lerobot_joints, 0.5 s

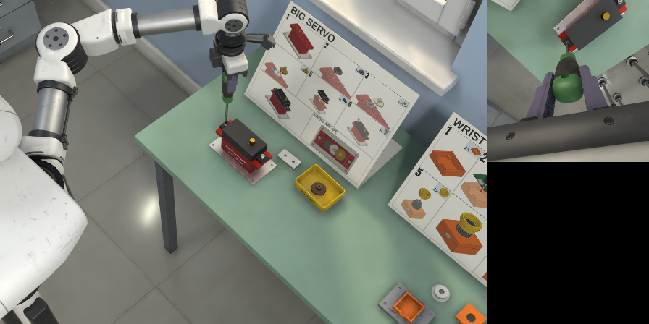R joints -46 103 84 87 78 96 -12, 798 13 252, 1 1 -100, -50 -87 -1, 31. Torso joints 584. Camera 7 -647 1494, 43 33 -84, 66 -75 5
{"j1.pos": -45.7, "j2.pos": 102.6, "j3.pos": 84.1, "j4.pos": 86.7, "j5.pos": 78.2, "j6.pos": 96.4, "j7.pos": -12.3, "grip.pos": 28, "t1.pos": 584.5}

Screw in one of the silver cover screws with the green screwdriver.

{"j1.pos": -45.8, "j2.pos": 99.9, "j3.pos": 81.0, "j4.pos": 88.0, "j5.pos": 81.0, "j6.pos": 98.8, "j7.pos": 54.7, "grip.pos": 20, "t1.pos": 584.5}
